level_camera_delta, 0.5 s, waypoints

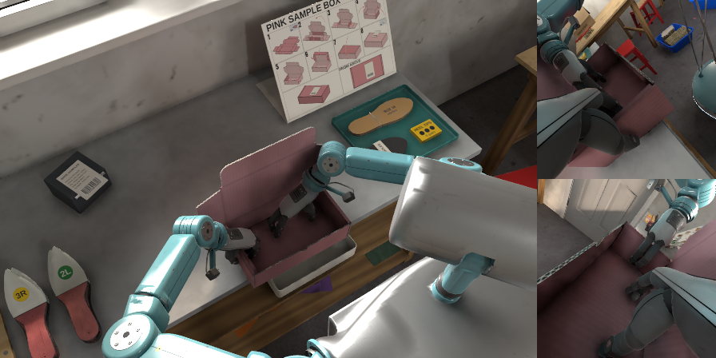R 65 1135 635, 2 100 -5, -90 0 -43, 84, tips 16 -2 125, 21 101 126, 4 93 123. L -73 1126 535, -7 100 -3, -86 -7 -51, 22, tips 16 -37 125, 21 -74 125, 4 -74 124. Base. Camera 1931, 0 82 57, 100 0 0

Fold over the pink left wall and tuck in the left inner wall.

R504512501500500497502t500500500i500499500m499503502 L500501499506500487478t504469486i499519495m500510497 B500500500
